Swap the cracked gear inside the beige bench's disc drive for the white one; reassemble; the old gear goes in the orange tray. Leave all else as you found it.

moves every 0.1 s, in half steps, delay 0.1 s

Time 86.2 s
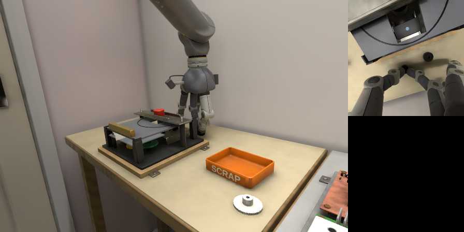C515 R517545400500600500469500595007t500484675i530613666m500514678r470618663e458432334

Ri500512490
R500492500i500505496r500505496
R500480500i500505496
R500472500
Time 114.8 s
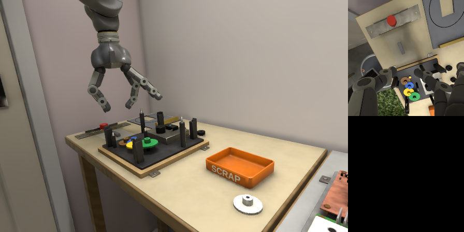C515 R458523398500600500599500514042t500465676i530622658m500530677r470623658e414410319

R559510415498596499500t500502500i500501500m500498500r500499500
R559516415498594499500t500504499i500496503m500494499r500498502
R558520417498592499500t500501500i500499500m500499500r500503497
R554522422498586499500t500503500i500499501m500495499r500503497
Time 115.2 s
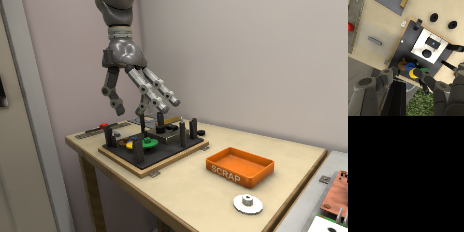C515 R471525379500600500583500444035t500468675i530622659m500527677r470620661e416408312

R547524432498576499500t500500501i500503497m500503501r500505496
R532522454500552500500r500503497
R518520475500528500500r500503497
R508512490498512499500r500505496
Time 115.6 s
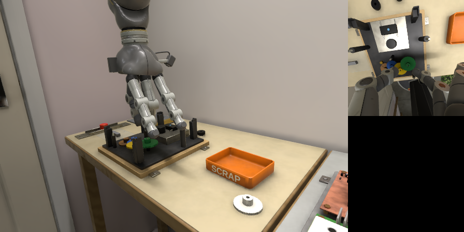C515 R480530366499600501546501411036t500469676i530621660m500528678r470621661e417408312

R501504498499502497500i500503497r500503497
Ri500503497
Ri500503497r500505496
Ri500506495r500505496
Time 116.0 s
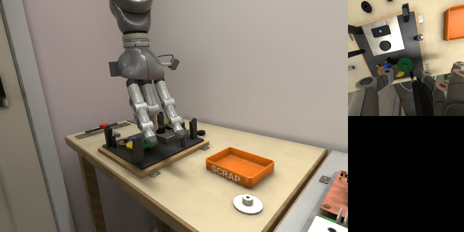C515 R480531365500600500544500410037t500468676i530618662m500529678r470619662e417408312

R500508500
R500518500
R502524501
R502524501
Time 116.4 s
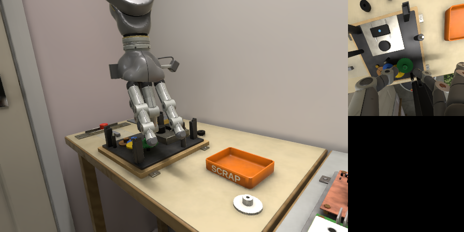C515 R480534365500600500544500410037t500468676i530624658m500529678r470624657e418408314

R500520500
R500516500
R500508500
R500502500
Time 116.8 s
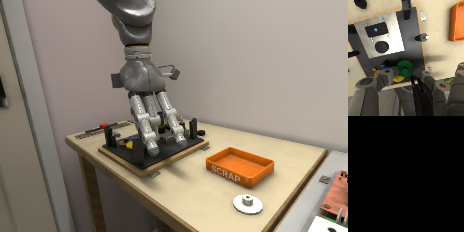C515 R480538365500600500544500410037t500468676i530625657m500529678r470625657e418409317

hold
R500500500
Rt500505500m500496500
Rm500495500
Rt500505500m500495500
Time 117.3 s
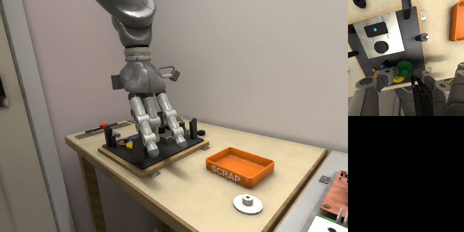C515 R480538365500600500544500410034t500470676i530625657m500527678r470625657e418409317

Rt500505500m500495500
Rt500505500m500495500
Rt500505500m500499500
Rt500503499m500495498r500499501
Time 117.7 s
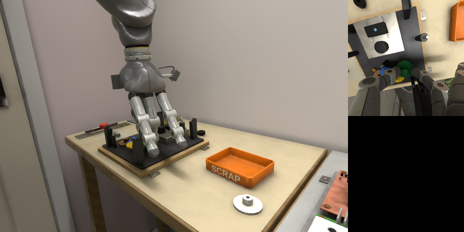C515 R480538365500600500544500410026t500475677i530625657m500525679r470625657e418409316

Rt500507497i500497503m500489496r500496503
Rt500510496i500493506m500483494r500493506
Rt500511496i500491508m500482494r500493506
Ri500492507r500492506
R500498500i500492506r500492506
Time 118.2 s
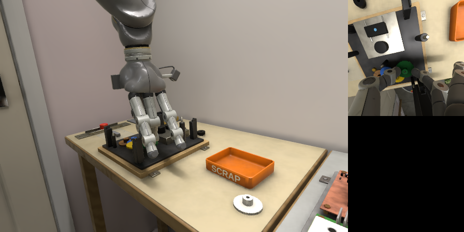C515 R480538365500600500544500410026t500475676i530617664m500524678r470617663e418409316

R500490500i500492505r500492506
R500476500i500494504r500492505
R501464496500502500500i500493504r500492505
R510468489500510500500i500492505
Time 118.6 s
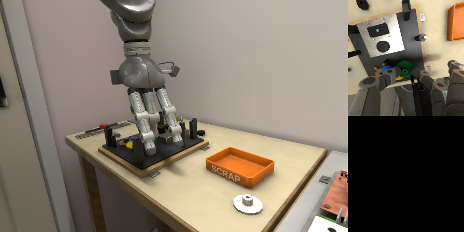C515 R480533365500600500543500410026t500475676i530608670m500524679r470607671e417408313

R521482478499524502500r500493504
R537506458499542502500i500494503e504502508
R552526440500558500500e509508522
R558540430500566500500r500497501
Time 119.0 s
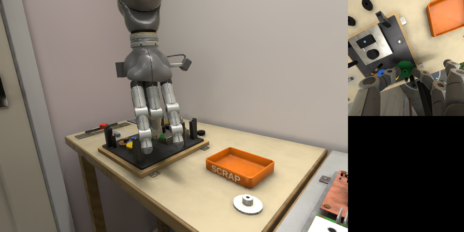C515 R488534356500600500514500401026t500475676i530600674m500524679r470601674e419409314

R561548429500568500500i500497501
R551548442498558499500i500496501r500497501
R537542458499542497500r500496501
R519532477501522498500
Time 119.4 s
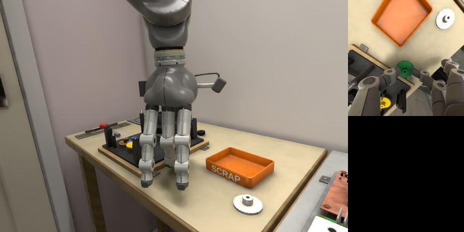C515 R499544343500600500471500404026t500475676i530596676m500524679r470597675e425413323

R505522491500508500500
R501510498
hold
hold
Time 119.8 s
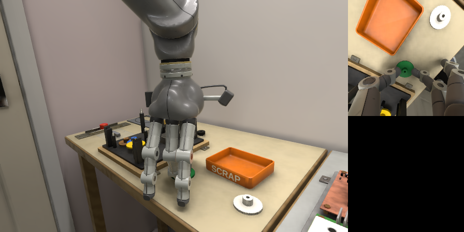C515 R500547342500600500467500406026t500475676i530595676m500524679r470594676e426414325

hold
Ri500500501
Rt500507497i500507497m500487495r500508497
Rt500501499i500516491m500496498r500516491
Rt500497500i500517490m500502500r500522487
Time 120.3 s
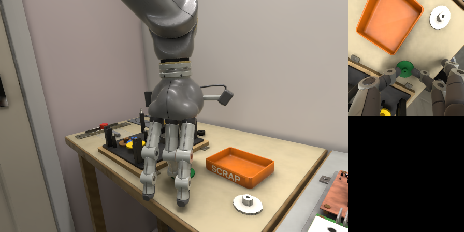C515 R500547342500600500467500406027t500474676i530601673m500524678r470601673e426414325

Rt500497500i500516490m500503500
Rt500497500i500514490m500504500r500513491
Ri500512491r500510492
Rm500501500
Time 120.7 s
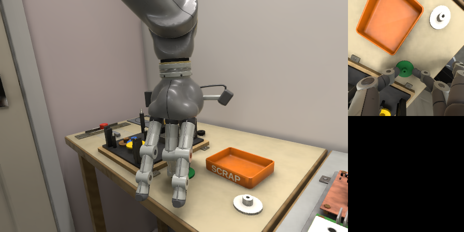C515 R500547342500600500467500406033t500471676i530620661m500527678r470620661e426414325

R500498500
R500488500i500501499
R499472502
R497448503
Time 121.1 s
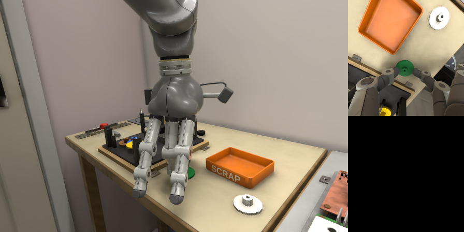C515 R500544342500600500467500406033t500471676i530624658m500527678r470624657e425413323

R491430507500504500500
R476430519500514500500i500502498
R462438535500522500500
R445454550498532499500
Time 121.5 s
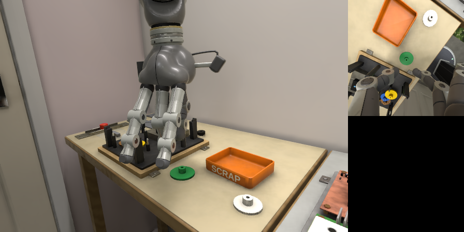C515 R495529347500600501458501409033t500471676i530623659m500527678r470624657e418408312

R432472562499540502500i500503497
R424490568499544502500
R424502566500542500500
R434518557500536500500
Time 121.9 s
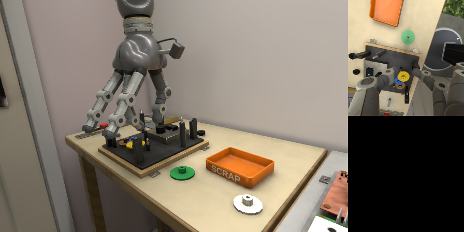C515 R479526361501600500432500427033t500471676i530622659m500527678r470624657e412406308

R449528545499530502500
R471532528499518502500
R487526512502508501500
R497514503
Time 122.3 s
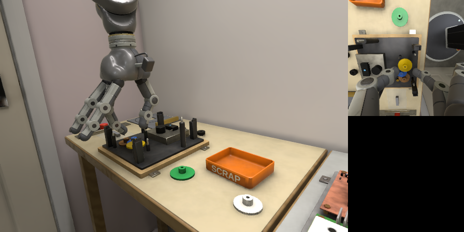C515 R471532368500600499421500438033t500471676i530622659m500527678r470624657e409408315

R500504500
hold
hold
R500508500
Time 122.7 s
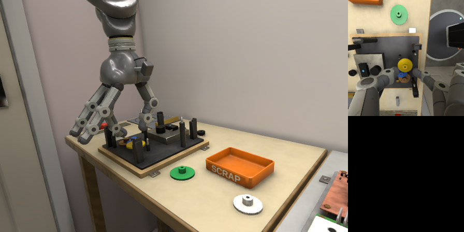C515 R471533368500600500421500438033t500471676i530622659m500527678r470624657e409408315

R500518500
R500524500
R503524499
R500522500
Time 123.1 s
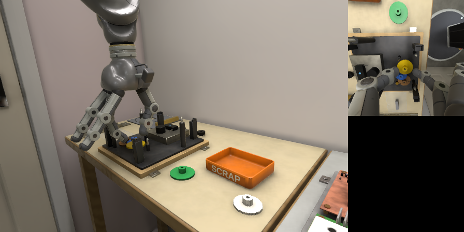C515 R471537368500600500421500438033t500471676i530622659m500527678r470624657e409410319

R500516500
R500508500
hold
hold
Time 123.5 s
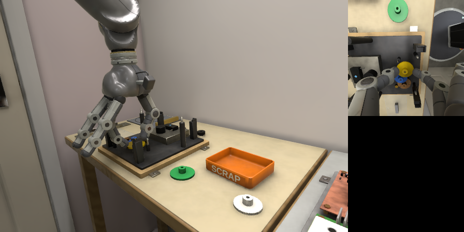C515 R471540368500600500421500438033t500471676i530622659m500527678r470624657e409410321

Rt500504500i500502498m500496500
Rt500505500m500495500
Rt500505500m500495500
Rt500505500i500503497m500495500
Rt500505500m500495500
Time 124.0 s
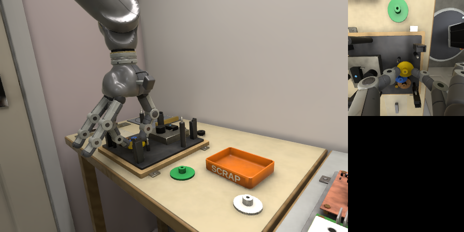C515 R471540368500600500421500438025t500475676i530621660m500523678r470624657e409410321

Rt500505500m500495500
Rt500502499m500497499
Rt500505498i500502498m500491497r500497503
Rt500509496i500498502m500485494r500493506
Rt500511496i500494505m500482493
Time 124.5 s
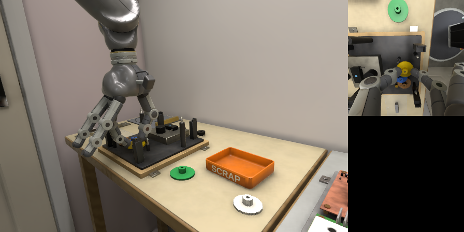C515 R471539368500600500421500438022t500477676i530620661m500522679r470623658e409410320

Ri500492506r500492506
R500498500i500492506r500492506
R500492500i500493505r500492506
R501478498i500494504r500492505
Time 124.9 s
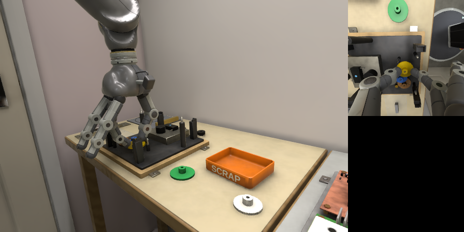C515 R471539368500600500421500438022t500477676i530612667m500522679r470614666e409410320

R501464498r500492505
R505450493i500497502r500492505
R512444485500498500500i500497502r500492505
R524450469500494500500r500492504
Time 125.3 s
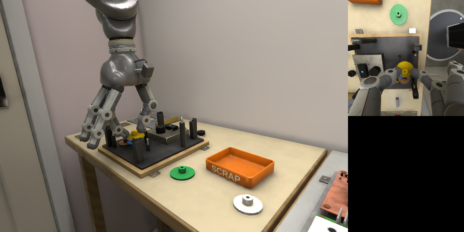C515 R472530367500600500421500438022t500477676i530607671m500522679r470604672e410407310

R537464452499490502500
R550482435497488501500
R558500423498488499500r500496502
R560516418500486500500
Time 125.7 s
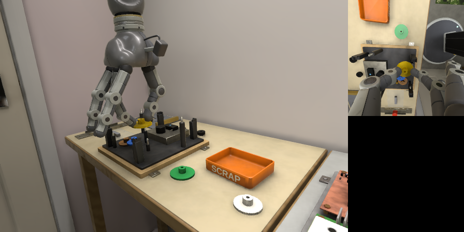C515 R481524355500600500427500432022t500477676i530605672m500522679r470597675e414405302

R560524418500486500500
R559532422498486499500
R555540426499486497500
R551550431499488497500
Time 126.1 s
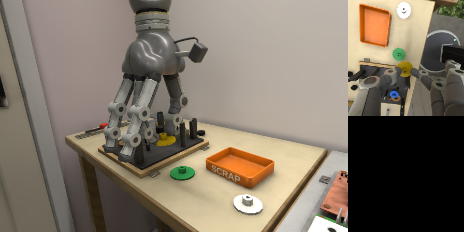C515 R494530337500600500435500424022t500477676i530605672m500522679r470594677e418407308

R546558440500490500500
R532560461500494500500
R517554478499496497500
R505538491
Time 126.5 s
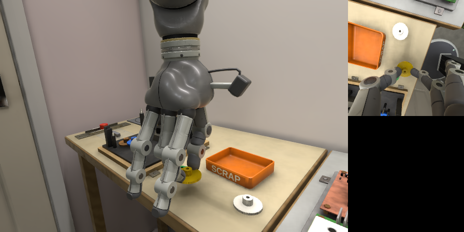C515 R502543326499600500439500420022t500477676i530605672m500522679r470594677e427412319

R501524498
hold
R500502500
hold
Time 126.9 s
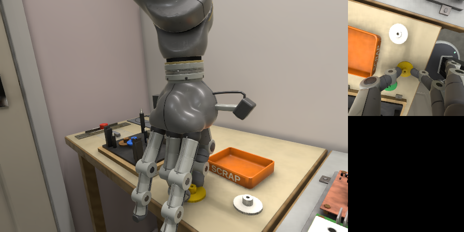C515 R503547325500600500440500420022t500477676i530605672m500522679r470594677e428413321

hold
Ri500501499m500483493r500501499
Rt500507497i500505496m500488495r500508496
Rt500501499i500510493m500496498r500517491
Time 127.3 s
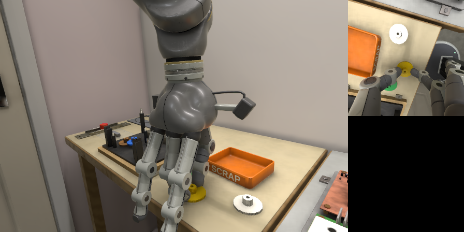C515 R503547325500600500440500420022t500477676i530606671m500522679r470596676e428413321

Rt500497500i500513491m500503500r500522487
Rt500497500i500514489m500504500r500519487
Rt500496500i500511491m500505500r500514489
Rt500498500m500502500r500510492
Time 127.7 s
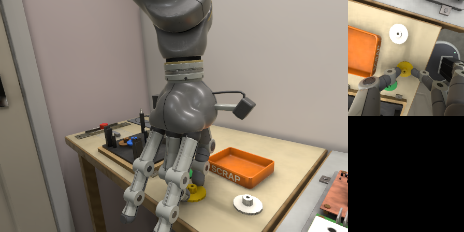C515 R503547325500600500440500420027t500474676i530621660m500524678r470619662e428413321

hold
R500498500
R500488500i500501499
R499474502
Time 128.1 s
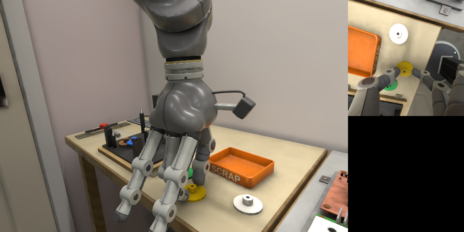C515 R503546325500600500440500420029t500473676i530624657m500525678r470625657e428412321

R496456505
R491442514
R477440532499496502500
R463448553499492502500
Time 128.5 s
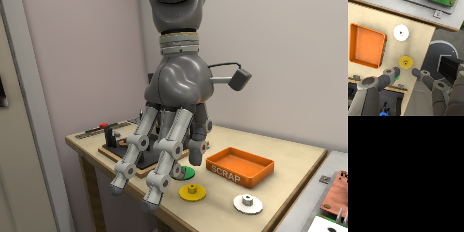C515 R500534329500600500441500419029t500473676i530625657m500525678r470625657e421408312

R452458567500490500500
R446470576500490500500
R443480579499490502500
R442486583499490502500
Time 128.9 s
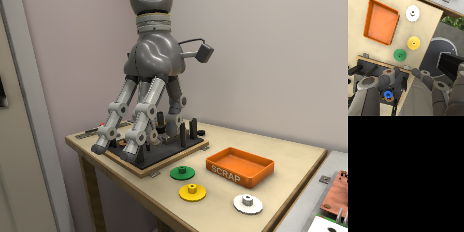C515 R489527345500600499447500415029t500473676i530625657m500525678r470625657e416406304

R442490583502490501500
R443494584502488501500
R442502583502488501500
R443512579500490500500
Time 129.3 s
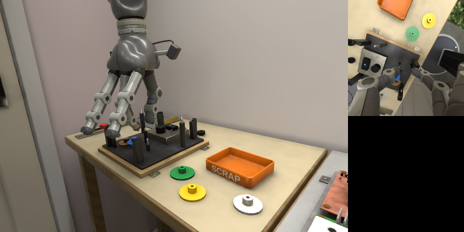C515 R476526364500600500455500411029t500473676i530625657m500525678r470625657e412406308

R452522567500492500500
R463532553501494503500
R480532531502496501500
R494526511502498501500
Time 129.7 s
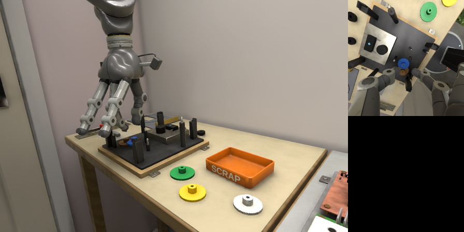C515 R468532376501600499459499409029t500473676i530625657m500525678r470625657e409409318

R497514501
hold
hold
hold
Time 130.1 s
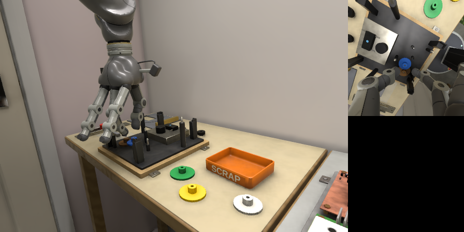C515 R468534376500600500459500409029t500473676i530625657m500525678r470625657e409410319

R502508501t500501500m500499500
R502518501t500504499i500498502m500494498r500499501
R500524500t500501500i500499500m500499500r500499500
R501524498t500504499i500498502m500494498r500499501
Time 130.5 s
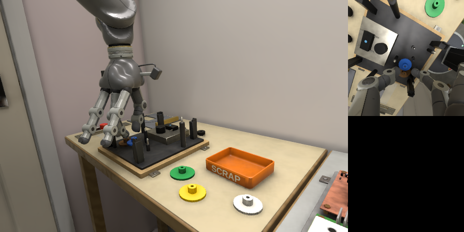C515 R468537376500600500459500409024t500475676i530624658m500522677r470624658e409411322

R501522498t500500501i500501499m500501501r500501499
R500516500r500504496
R500508500t500499500r500503497
R500502500i500502498
